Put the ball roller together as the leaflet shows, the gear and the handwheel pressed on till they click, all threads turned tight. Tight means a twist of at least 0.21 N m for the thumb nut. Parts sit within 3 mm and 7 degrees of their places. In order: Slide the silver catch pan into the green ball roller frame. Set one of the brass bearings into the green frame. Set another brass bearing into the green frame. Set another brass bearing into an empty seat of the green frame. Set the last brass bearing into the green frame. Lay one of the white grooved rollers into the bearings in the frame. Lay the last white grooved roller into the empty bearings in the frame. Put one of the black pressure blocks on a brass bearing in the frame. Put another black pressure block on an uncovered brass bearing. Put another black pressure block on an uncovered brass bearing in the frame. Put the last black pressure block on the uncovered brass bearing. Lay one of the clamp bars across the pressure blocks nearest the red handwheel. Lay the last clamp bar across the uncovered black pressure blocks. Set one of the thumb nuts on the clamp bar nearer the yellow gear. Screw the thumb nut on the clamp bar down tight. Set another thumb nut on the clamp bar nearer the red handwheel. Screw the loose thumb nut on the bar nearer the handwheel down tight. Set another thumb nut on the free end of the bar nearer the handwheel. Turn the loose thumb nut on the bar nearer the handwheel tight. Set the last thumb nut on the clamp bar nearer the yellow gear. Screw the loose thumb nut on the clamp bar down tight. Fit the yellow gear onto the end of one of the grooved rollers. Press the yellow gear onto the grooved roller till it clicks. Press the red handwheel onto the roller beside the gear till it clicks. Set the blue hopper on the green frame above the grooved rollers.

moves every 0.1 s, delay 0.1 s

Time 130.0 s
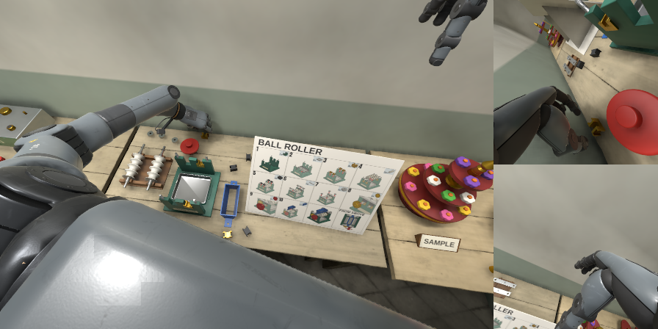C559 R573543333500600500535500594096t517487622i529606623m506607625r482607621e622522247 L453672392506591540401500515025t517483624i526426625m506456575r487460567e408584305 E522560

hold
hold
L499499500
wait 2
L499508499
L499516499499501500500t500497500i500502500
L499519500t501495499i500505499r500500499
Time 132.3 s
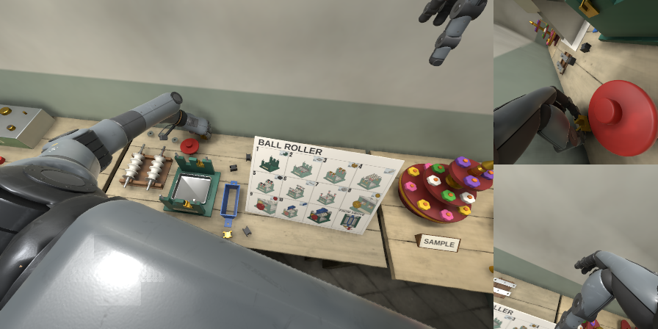C559 R573543333500600500535500594096t517487622i529606623m506607625r482607621e622522247 L453682392506592540401500516009t516472623i525438625m506456572r487460564e415590306 E522560

Lt501495499i500506498m500500497r500500497
Lm500500497r500500497
Lt501494499m500500497r500500497
Lm500500497
Lt501493498i499506498m500500497r500499498
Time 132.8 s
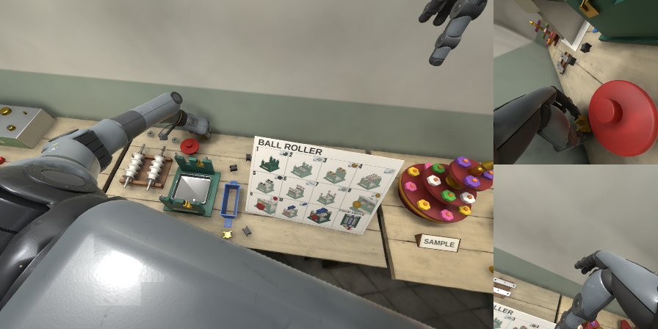C559 R573543333500600500535500594096t517487622i529606623m506607625r482607621e622522247 L453682392506592539401500516008t516472623i525438624m506456567r487460559e415590306 E522560

Lm500500497r500499498
hold
Li500507498m500499498r500499498
Lt502493499
Li499508498r500499499
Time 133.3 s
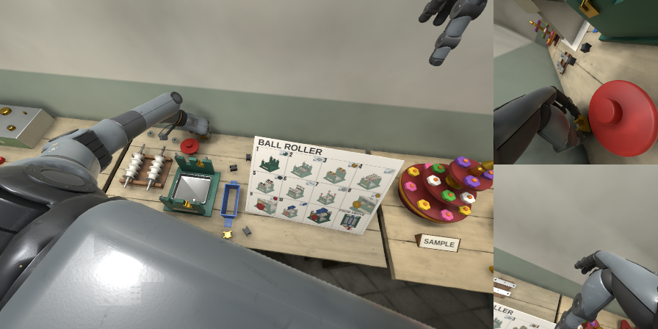C559 R573543333500600500535500594096t517487622i529606623m506607625r482607621e622522247 L453682392506592539401500516008t516471623i525438624m506455564r487458557e415590306 E522560

L500499499
L501494499r500499500e494494500
L502488498t501492498i499509497e490491499
L506487495e488492496
L512490488t501491498e486493493
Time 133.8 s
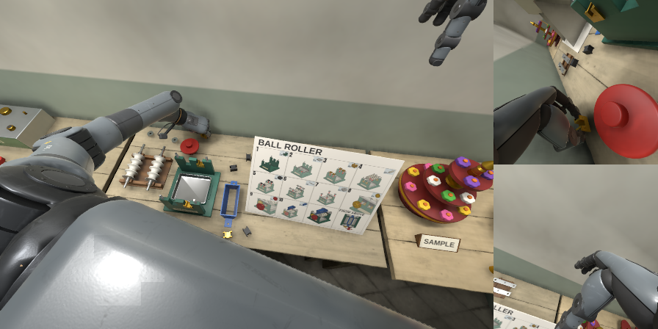C559 R573544333500600500535500594096t517487622i529606623m506607625r482607621e622522247 L454678391506592540401500516008t516471623i525438625m506455564r486457556e411587305 E522560

L518494482t502491498i499510497e486494492
L521496480t502490497i499511496
L518500483501499500500t503489497i499512496
L513502488
L507507493
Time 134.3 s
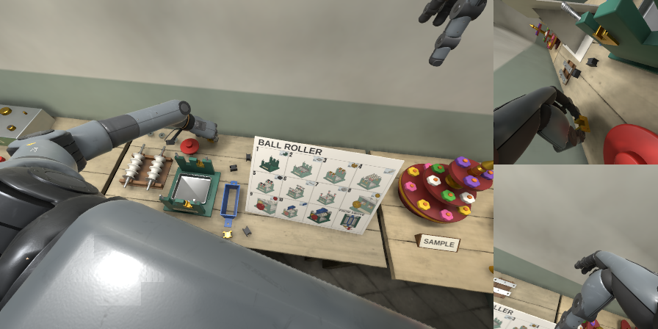C559 R573543333500600500535500594096t517487622i529606623m506607625r482607621e622522247 L464677382506591540401500515007t517470623i525439625m506455564r486457556e405585302 E522560

L503509498
L501507499
L500502500
hold
hold
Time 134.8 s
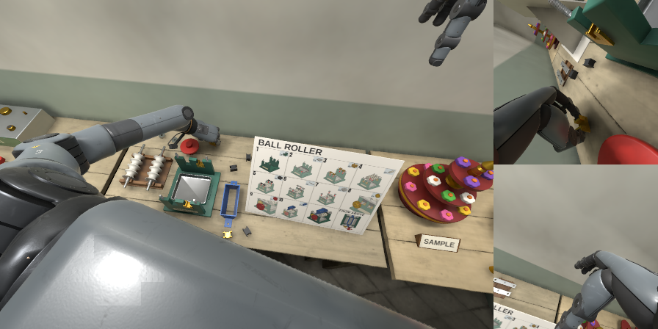C559 R573544333500600500535500594096t517487622i529606623m506607625r482607621e622522247 L464680382506591540401500515007t517470623i525439625m506455564r486457556e407587301 E522560

hold
hold
L500500501499500500500
L499501502493500498500
L499501504489500496500
L500502503492500497500
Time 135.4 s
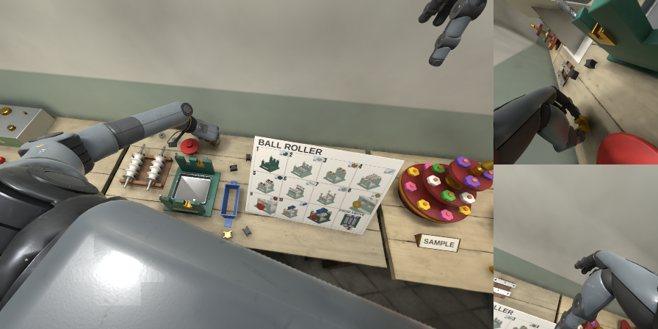C559 R573543333501600500535500594096t517487622i529606623m506607625r482607621e622522247 L464681382509595531401505514007t517470623i525439625m506455564r486457556e410588304 E522560

L500503501
L500503499
L500502499
L500502499
L500502500
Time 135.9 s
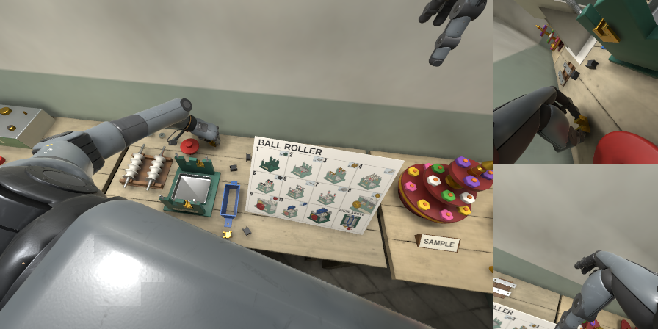C559 R573543333501600500535500594096t517487622i529606623m506607625r482607621e622522247 L464682382510595530401505515007t517470623i525439625m506455564r486457556e412589305 E522560

L500503500
L500503500
L500500500
hold
hold
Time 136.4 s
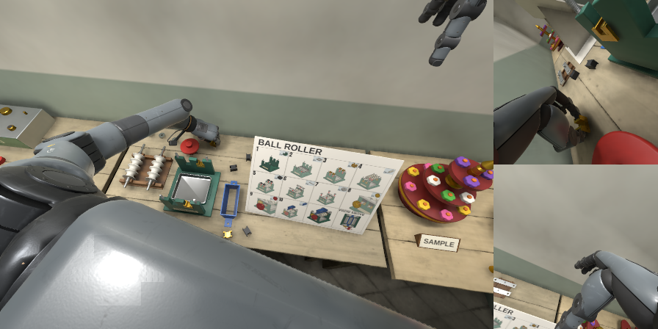C559 R573543333500600500535500594096t517487622i529606623m506607625r482607621e622522247 L464682382510595530401505515007t517470623i525439625m506455564r486457556e412589305 E522560

hold
hold
hold
L501498499
L504496499
L510495499
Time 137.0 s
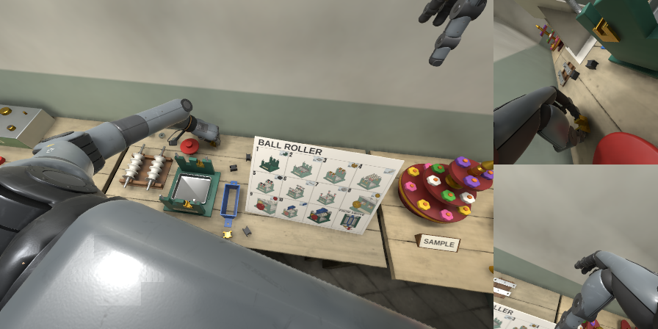C559 R573543333501600500535500594096t517487622i529606623m506607625r482607621e622522247 L465682382510595530401505514007t517470623i525439625m506455564r486457556e412589304 E522560

L516496498
L520498497
L521501497
L515503498
L509504499
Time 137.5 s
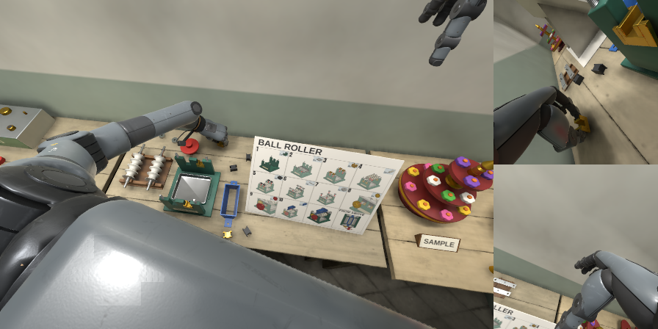C559 R573544333500600500535500594096t517487622i529606623m506607625r482607621e622522247 L474682381510595530401505515007t517470623i525439625m506455564r486457556e414590305 E522560

hold
hold
hold
hold
L500501500t501492498i499509497
Lt501497499i500503499
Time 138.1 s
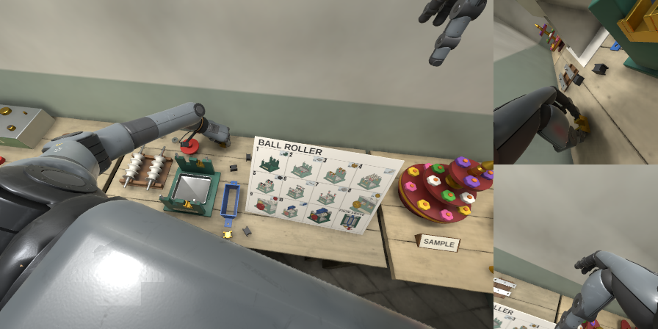C559 R573543333500600500535500594096t517487622i529606623m506607625r482607621e622522247 L475682381510595530401505514007t517470623i525439625m506455564r486457556e415591306 E522560

Lt500501500i500499500
L500500499t500501500i500499500
L500499499t500502500i500498500
L500497500t500502500i500498500
L501491499t501506500i501493500m500500502r500501502
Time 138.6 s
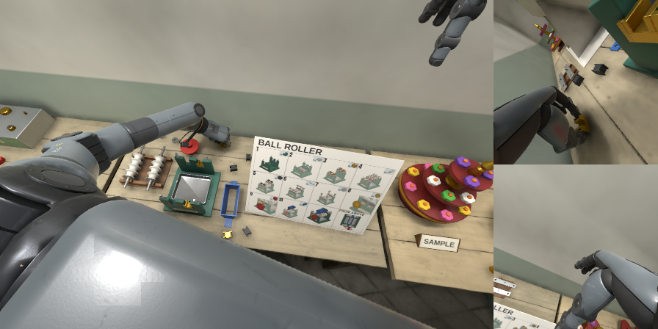C559 R573544333500600500535500594096t517487622i529606623m506607625r482607621e622522247 L475682381510595530401505514011t516473623i525436625m506455564r486457556e414590305 E522560

L503483498499500501500t500509500i501490500m500501505r500501505
L507476493496500502500t500507500i501492500m500502507r500501505
L514470487493500502500t500503500i500496500m500501507r500501505e489480506
L519467483491500503500m500500506r500501505
L522465481490500504500r500501504
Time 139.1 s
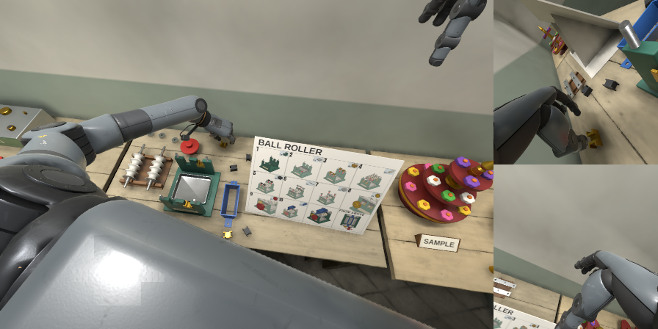C559 R573544333501600500535500594096t517487622i529606623m506607625r482607621e622522247 L481668376507598521401504514023t517481623i526427625m506457572r487459563e409582307 E522560

L523464480489500504500r500501503
L523464480489500503500m500500501
L521466481490500503500
L519470483491500503500
L514478487
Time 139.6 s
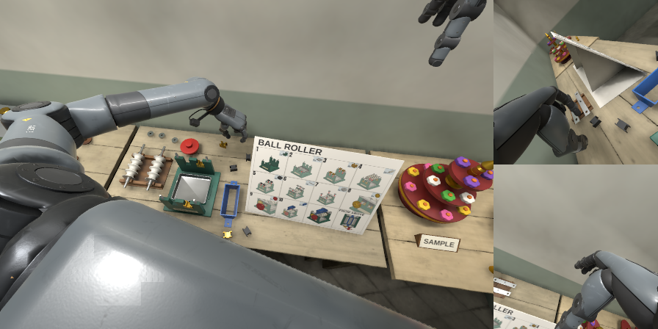C559 R573544333500600500535500594096t517487622i529606623m506607625r482607621e622522247 L493648364500600501401500514023t517480623i526427625m506456575r487460566e408574312 E522560

L509486492497500500500
L504493496
hold
L500500500500500500500
hold
hold
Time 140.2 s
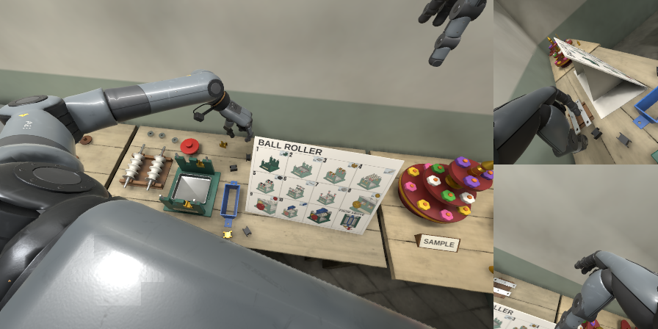C559 R573544333500600500535500594096t517487622i529606623m506607625r482607621e622522247 L495646362500600500401500514023t517480623i526427625m506456575r487460566e408573312 E522560

Lt500503501i500495501m500500504
Lt500513502i501485502m500494523
Lt500524500i502474500m500471543
Lt500528498i502474498m500448543
Lt500521497m500445526
Li501492498m500465507
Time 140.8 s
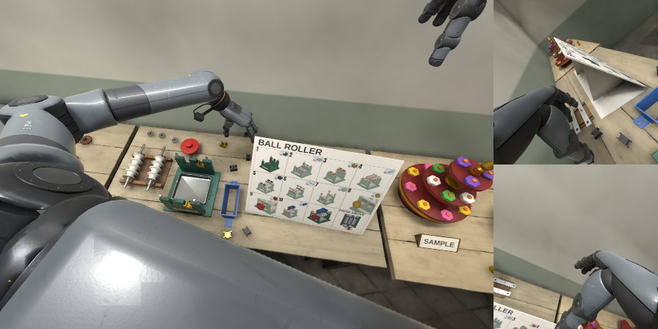C559 R573544333500600500535500594096t517487622i529606623m506607625r482607621e622522247 L495646363500600500401500514095t517511622i529396624m506404625r487460566e408573312 E522560

Lm500482500
hold
hold
hold
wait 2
L499493501
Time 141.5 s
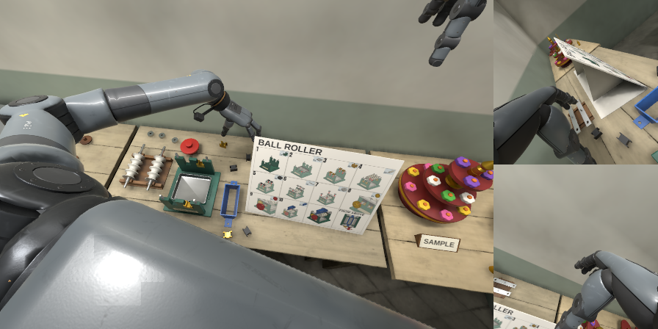C559 R573544333500600500535500594096t517487622i529606623m506607625r482607621e622522247 L495646363500600500401500514096t517513622i529394624m506393624r487460566e408573312 E522560

L498488502500499500500t500498501i500502501m500502501
L496493503502495500500e494491499
L494502505503491500500m500503500
L493508506503488500500t500497501
L493510506503486500500t500492502i500504501m500504500r500500499
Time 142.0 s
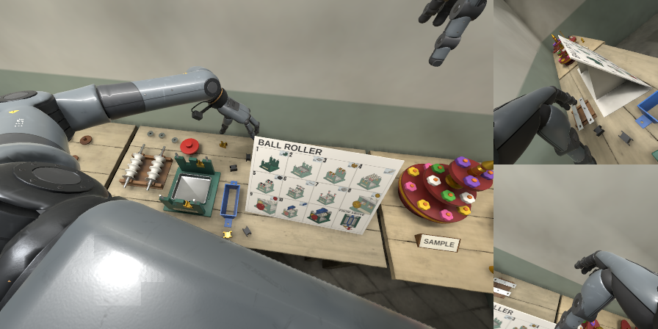C559 R573544333500600500535500594096t517487622i529606623m506607625r482607621e622522247 L493644365500600502400500504096t517511623i529396624m506396625r487460566e405570311 E522560

L492510506503485500500t500495501i500505501r500500501
L492510506504485500500i500502501m500501500
L493511505504486500500t500495501i500504500m500504500r500500499
L494510506504486501500t500497500m500504500r500499500
L494510507504486501500t500496500m500505500r500500501
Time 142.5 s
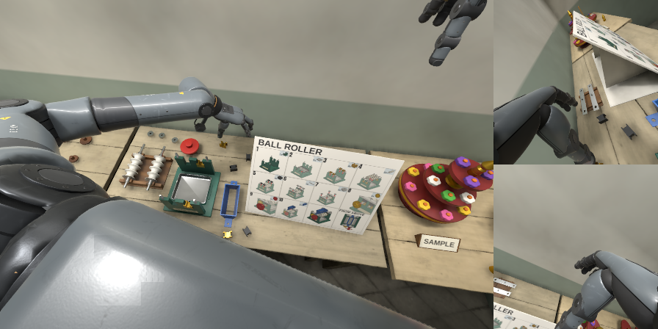C559 R573543333500600500535500594096t517487622i529606623m506607625r482607621e622522247 L488650369497600509403499474084t517502624i528403625m506401625r487460566e402572306 E522560

L494510506504486500500i500503499m500505500r500500501
L493510506504485501500t500498500i500503500m500505500
L493510506504485502500t500497500i500504500m500505500
L493510506503486501500i500505500m500505500
L493510507503486501500t500495500m500505500
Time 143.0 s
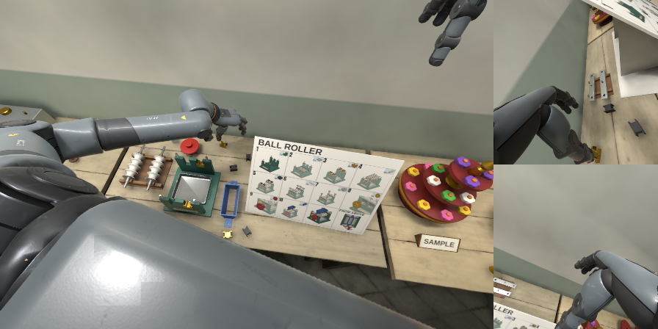C559 R573543333500600500535500594096t517487622i529606623m506607625r482607621e622522247 L485656372492599513414500449074t517498624i528408625m506409625r487460567e401581300 E522560

L493511507504485502500t500498500i500504500m500505500
L494510506504486503500t500496500i500504500m500505500
L493510507503486503500i500505500m500505500
L494510507503486502500t500495500i500504500m500505500
L493510506503486502500t500492500i500505500m500505500
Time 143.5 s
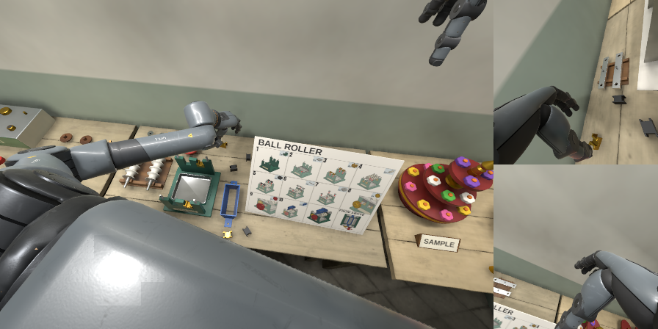C559 R573543333500600500535500594096t517487622i529606623m506607625r482607621e622522247 L480661376484598515431500428062t517493624i527415625m506416625r487460567e406592294 E522560

L494510506503486503500t500491500i500505500m500505500
L494511507502485503500i500505500m500505500
L494510507502485503500t500498500i500505500m500505500
L494510506502486503500t500498500i500505500m500505500
L495511505502487503500t499497500i500505500m500504500
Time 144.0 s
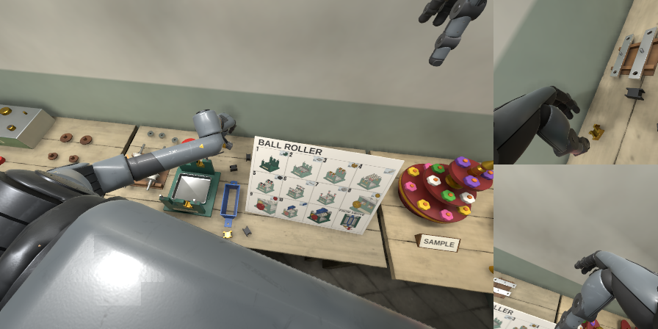C559 R573543333500600500535500594096t517487622i529606623m506607625r482607621e622522247 L476667379475596513454500411046t517485624i526422625m506424625r487460567e413601291 E522560

L497513504502490502500t499496500
L499513502501494501500t500499500i500501500
L500509501500498501500t500495499i500503499m500503499r500500499
Lt500498500i500501500m500500499r500500499
Lm500499500r500501500
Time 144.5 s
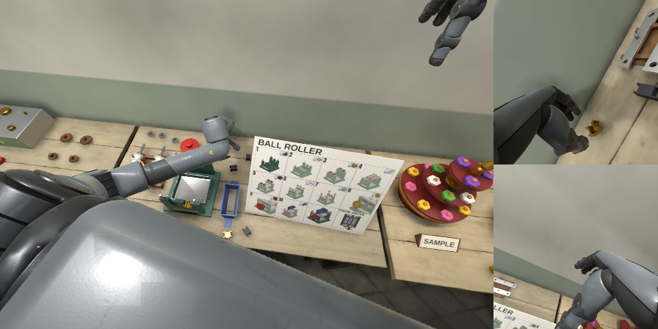C559 R573543333500600500535500594096t517487622i529606623m506607625r482607621e622522247 L475672380471595511463500407038t517481624i526427624m506427624r487460567e418605291 E522560

Lr500500501
hold
Lt500500499
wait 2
L501508499501499500500
L502517499501498500500t500498500i500502500m500502500
L502521499t500496500i500503500r500500499
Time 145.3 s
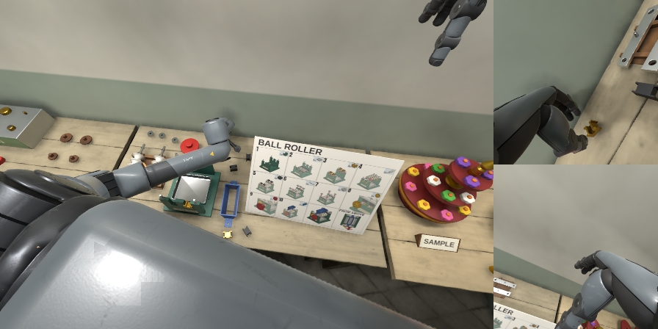C559 R573543333501600500535500594096t517487622i529606623m506607625r482607621e622522247 L476676380471595511464500407038t517480623i526427625m506426625r487460567e420606291 E522560

L501519500t500499500
L500514500t500498500m500502500
L500509500t501491499i500505499m500505499r500500498
L500504500t500499500i500502500m500501500r500500501
L500501500t501492499i500505499m500504499r500500499
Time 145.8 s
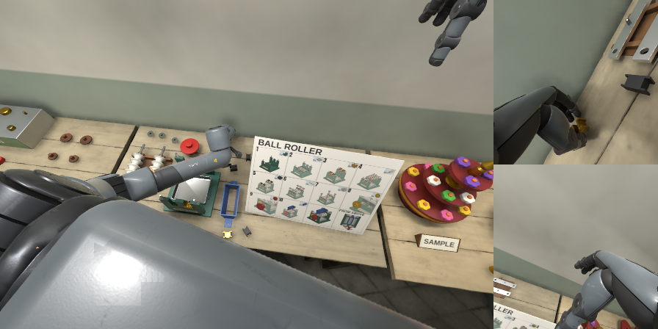C559 R573543333500600500535500594096t517487622i529606623m506607625r482607621e622522247 L476683380471595511464500407024t517472623i525433624m506431624r487460566e423608290 E522560

Lt499503501i500498501m500499501r500500501
Lt500501500i500502500m500502500
Lt499498501i500504501m500504501
Lm500505500
Li499506500m500505500
Lt500495500i499507500m500506500
Lt500495500i499507500m500505500
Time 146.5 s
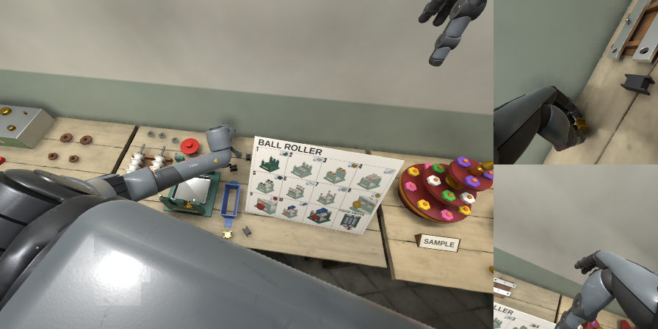C559 R573543333500600500535500594096t517487622i529606623m506607625r482607621e622522247 L476683380471595511464500407017t516471624i525438625m506437625r487460567e423608290 E522560

Lt500499500i500501499m500505500
Lt501494498i500505498m500502499
Lt502486496i499508497m500504498r500500498
Lt503478493i499512496m500507496r500500497
Lt503477492i499513496m500508496
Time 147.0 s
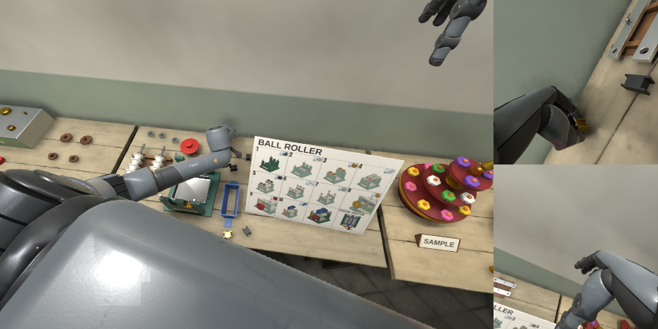C559 R573543333500600500535500594096t517487622i529606623m506607625r482607621e622522247 L476683380471595511464500407012t516469624i525440625m506440624r487460565e423608290 E522560

Li499514495m500509496r500500497
Lr500500497
Lt503485496i499511497m500506498
Lr500500497
hold
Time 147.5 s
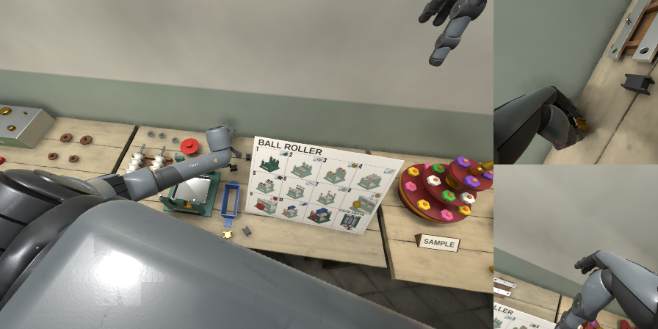C559 R573543333500600500535500594096t517487622i529606623m506607625r482607621e622522247 L476683380471595511464500407012t516468624i525440626m506440624r487460561e423608290 E522560

Lr500499497
hold
hold
Li499510496m500505497r500499498
hold
hold
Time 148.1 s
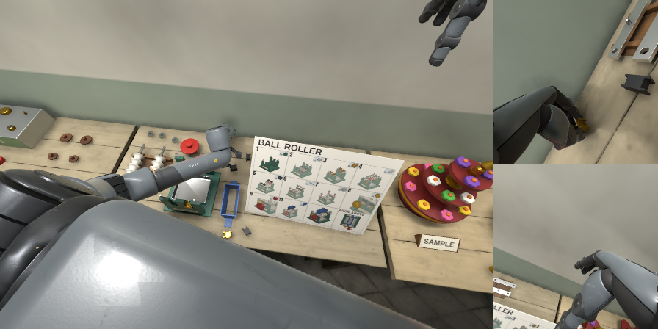C559 R573543333500600500535500594096t517487622i529606623m506607625r482607621e622522247 L476683380471595511464500407012t516469624i525440625m506441624r487458557e423608290 E522560

hold
hold
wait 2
L500491499500499500500
L498480497e489493501
L491470491500497500500
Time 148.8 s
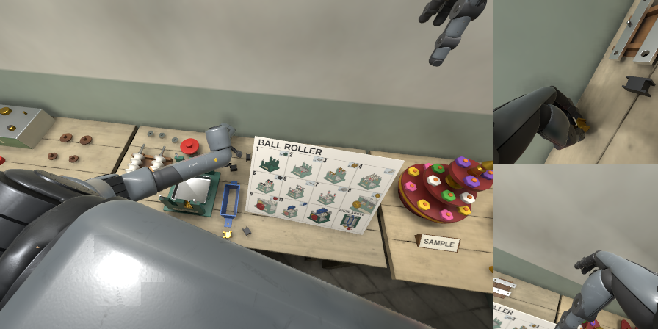C559 R573544333500600500535500594096t517487622i529606623m506607625r482607621e622522247 L475677379471595511466500406012t516469624i525440625m506441624r487458556e421607290 E522560

L485464484500495500500
L481460480500495500500t503482494i499511496m500506498r500499500
L479459478500495500500t503480493i499512496m500507497
L478461476499494500500t504478492i499513495
L476464474499494501500e473484483
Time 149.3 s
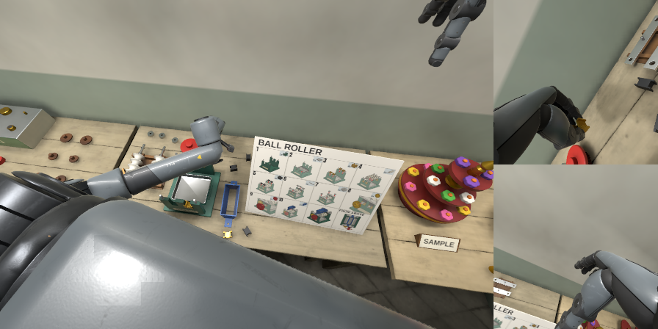C559 R573544333500600500535500594096t517487622i529606623m506607625r482607621e622522247 L465656367471595508475500403011t516468624i525440625m506441624r486457556e407601282 E522560

L474471472500494501500i499514495e473483480
L472478471500494500500
L472488470499495500500
L473496471499495500500
L478501477500496501500
